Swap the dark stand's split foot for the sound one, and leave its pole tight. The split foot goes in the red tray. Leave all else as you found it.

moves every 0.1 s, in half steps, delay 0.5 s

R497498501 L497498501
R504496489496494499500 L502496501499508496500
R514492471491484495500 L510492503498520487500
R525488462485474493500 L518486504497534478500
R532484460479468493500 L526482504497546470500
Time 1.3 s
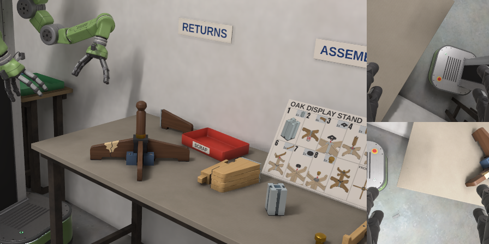C519 R358639703545586524584469455126t518426647i518574647m482574647r482426647e300609755 L404640784479592466403485521126t518574647i518426647m482426647r482574647e351603838

R537482470472462495500 L528480505498552466500
R538480485468458496500 L527480507498554466500
R539478502466456495500 L529480509501556465500
R539476517463456496500 L529478509503558465500
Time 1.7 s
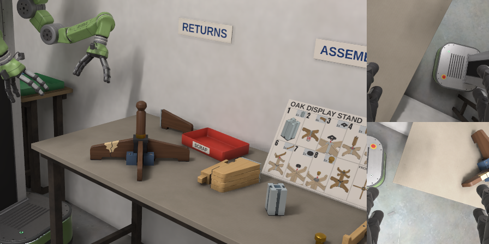C519 R360638699545586523586465464126t518426647i518574647m482574647r482426647e301609752 L406639785481593467405492531126t518574647i518426647m482426647r482574647e351602838

R538476527463456498500 L529478507507558466500
R539478529464456501500 L529480507508556469500
R539478528465456503500 L530478505508556469500e508496494
R539480528467454504500 L530478505510556470500e508504494
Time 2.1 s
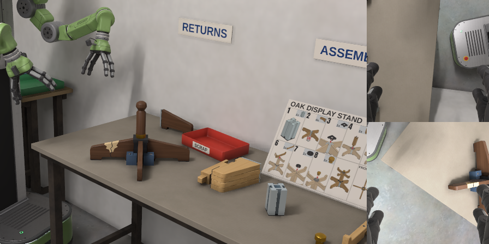C519 R368635693541589518591458499126t518426647i518574647m482574647r482426647e306607744 L412635785493595471425514565126t518574647i518426647m482426647r482574647e352600837

R539480529469454505500 L530478505512558468500e508504494
R539478529468454507500 L529480507516558470500e509504492
R535478528470456507500 L527480507516556471500
R533482528472460508500 L525480506517554474500
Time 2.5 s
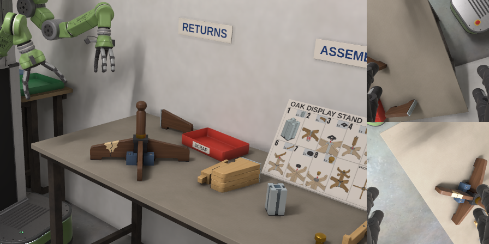C519 R377630698537593506584464540126t518426647i518574647m482574647r482426647e307606745 L419631787505597476465524590126t518574647i518426647m482426647r482574647e353597837

R529484522477466507500 L522482505516546478500
R524486518481472506500 L518486504514536483500
R515492511488482505500 L510492503508522490500
L504494501504508495500
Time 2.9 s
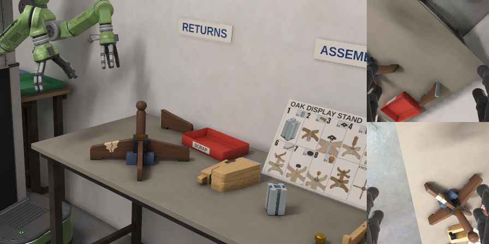C519 R387625704531595494563484576126t518426647i518574647m482574647r482426647e311602746 L428626788519596481517516597126t518574647i518426647m482426647r482574647e355598835

R497498501
hold
hold
R497500501500500500500 L497500501
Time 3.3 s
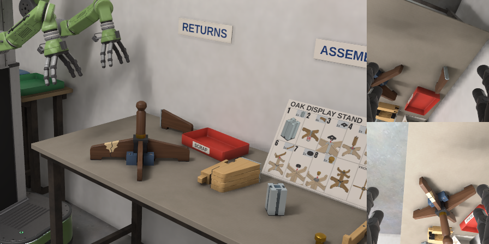C519 R392623708528595487546499589126t518426647i518574647m482574647r482426647e313600746 L432623789526595484544503590126t518574647i518426647m482426647r482574647e356596835

hold
R497500503 L497500503
hold
hold
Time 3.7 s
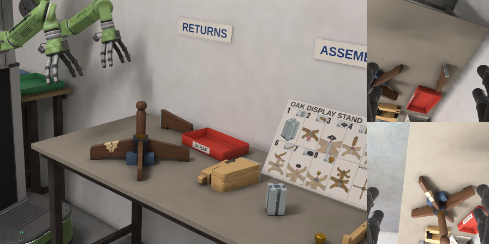C519 R392623708528595486545500589126t518426647i518574647m482574647r482426647e314600746 L432623789527595484545502589126t518574647i518426647m482426647r482574647e356596835

hold
B500499501
B499495504
B499489509
B499484513
B498479517
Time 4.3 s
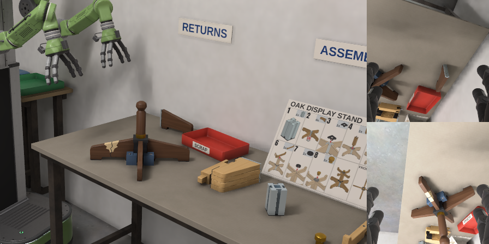C519 R392623708528595486545500589126t518426647i518574647m482574647r482426647e313600746 L432623789527595484545502589126t518574647i518426647m482426647r482574647e355596835

B498474521
B498469525
B497464529
B497460533
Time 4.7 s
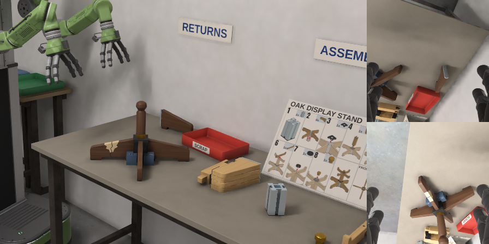C519 R393623708528595486543500590126t518426647i518574647m482574647r482426647e313600745 L431623790527595484543502590126t518574647i518426647m482426647r482574647e354596834

B497456536
B497453539
L497498497 B497449542
B497445545
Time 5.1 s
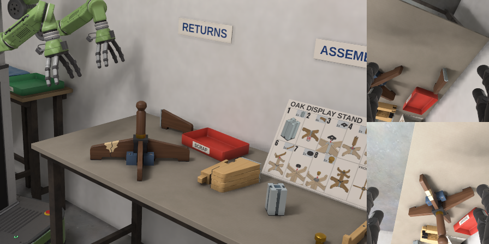C519 R393623702529595489536500593126t518426647i518574647m482574647r482426647e311600733 L425623787528595487536502593126t518574647i518426647m482426647r482574647e344596825

B496442547
B496440549
B497438551
B497436552
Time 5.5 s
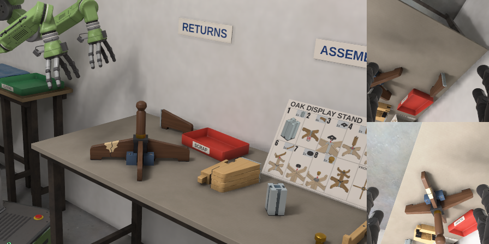C519 R394623696530595492526500596126t518426647i518574647m482574647r482426647e309600720 L417623784529595490526502596126t518574647i518426647m482426647r482574647e335596815

B496435553
R501500498 B496434555
B497433556
B497432555
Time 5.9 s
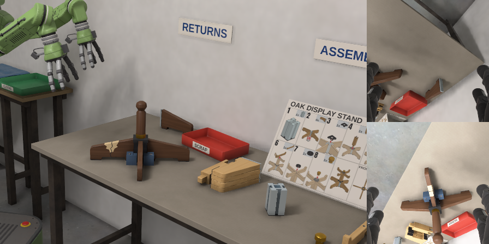C519 R397623688531595496512500599126t518426647i518574647m482574647r482426647e310600700 L407623777530595494512502599126t518574647i518426647m482426647r482574647e321596797

B496433554
B496434554
B497435553
B494429544
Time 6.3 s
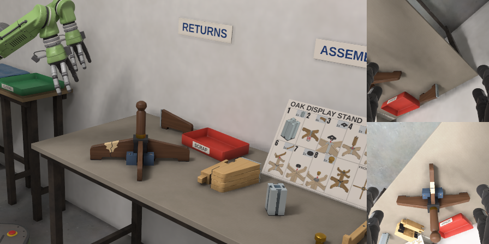C519 R401623679531595502496500600126t518426647i518574647m482574647r482426647e313600677 L396623769531595499496502600126t518574647i518426647m482426647r482574647e309596774

B496423533
B510420543
B517426562
B523436576
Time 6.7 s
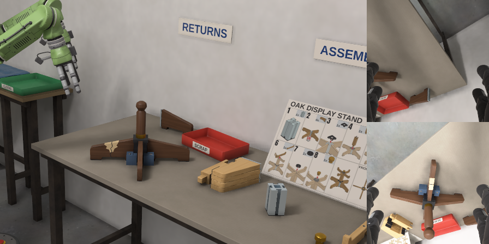C519 R406621676531595508476499597126t518426647i518574647m482574647r482426647e322600656 L384621764531595506476502597126t518574647i518426647m482426647r482574647e300596751

B532442589
L465502569 B524448571
B502458542
B494468534
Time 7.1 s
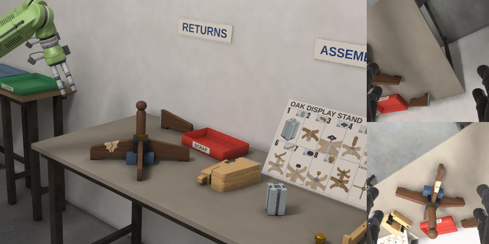C519 R408623652530595510470500596126t518426647i518574647m482574647r482426647e327601624 L381623738530595507470502595126t518574647i518426647m482426647r482574647e297595717

B490474532
B490473525
B492473518
B494475514
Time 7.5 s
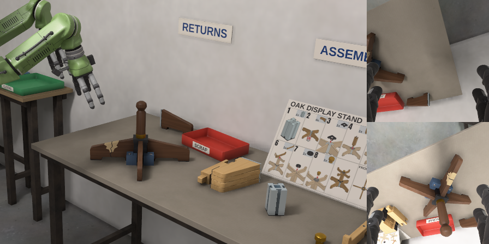C519 R428625655526595516453498588126t518426647i518574647m482574647r482426647e348600616 L384623734527595513453501588126t518574647i518426647m482426647r482574647e299596700

B497480511
B500487508
hold
B504497501
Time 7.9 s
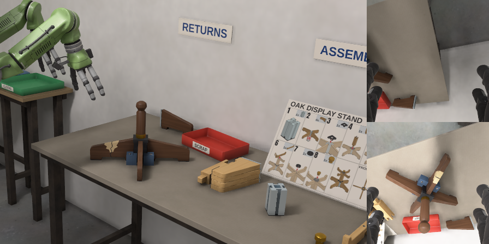C519 R422621658527595517445501584126t518426647i518574647m482574647r482426647e352600609 L372622734528595515445503583126t518574647i518426647m482426647r482574647e296596689

B509490500
B516479501
B523469500
B529460500
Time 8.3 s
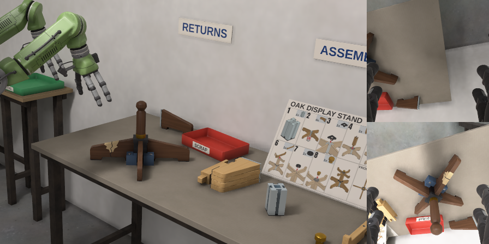C519 R429624654525595519443499582126t518426647i518574647m482574647r482426647e356600605 L377623728526595517443501582126t518574647i518426647m482426647r482574647e298596684

B534453500
B537450501
B537448500
B537451501
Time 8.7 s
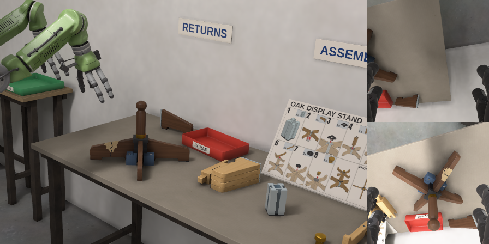C519 R432622655526595518443501582126t518426647i518574647m482574647r482426647e361600604 L380623729527595516443503582126t518574647i518426647m482426647r482574647e304596683

B535455501
L490496497501500498500 B532459501
B527466500
B520474500
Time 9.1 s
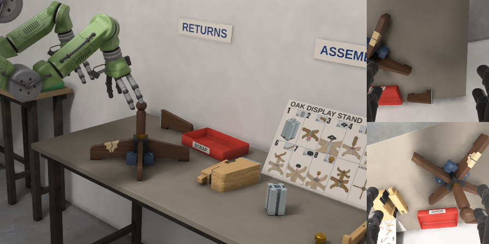C519 R460623645525595518443499582126t518426647i518574647m482574647r482426647e384600596 L407623719526595516443502582126t518574647i518426647m482426647r482574647e327596675

B513484500
B505493500
hold
hold
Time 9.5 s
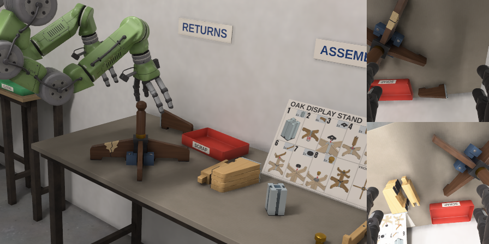C519 R482623638525595518443499582126t518426647i518574647m482574647r482426647e408600588 L430623712527595516443502582126t518574647i518426647m482426647r482574647e350596667

hold
L505500497
hold
hold
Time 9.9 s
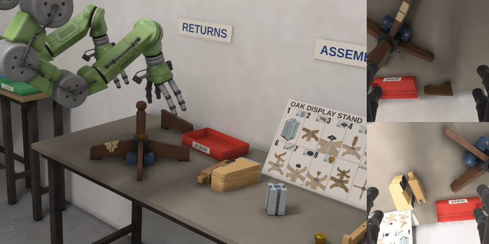C519 R490623636525595518443499582126t518426647i518574647m482574647r482426647e418600585 L438623710526595516443502582126t518574647i518426647m482426647r482574647e360596664

hold
hold
hold
R488498517501514504500t500503500i500497500m500497500r500503500 L488502525504508501500t500497500i500503500m500503500r500497500
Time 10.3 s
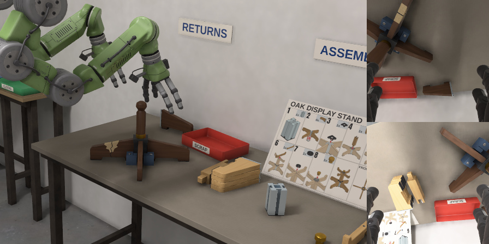C519 R488623636526595518443500582126t518426647i518574647m482574647r482426647e418600585 L436623710527595516443502582126t518574647i518426647m482426647r482574647e360596664

R484500537503528509500t500508500i500492500m500492500r500508500 L482508555509516505500t500492500i500509500m500509500r500492500
R478502556506542515500t500512500i500488500m500488500r500512500 L477516585512522508500t500488500i500512500m500512500r500488500
R471504569506552519500t500511500i500489500m500489500r500511500 L470518604515528511500t500490500i500511500m500511500r500489500
R468502574505558518500t500508500i500489500m500489500r500511500 L465518615517530512500t500492500i500511500m500511500r500489500
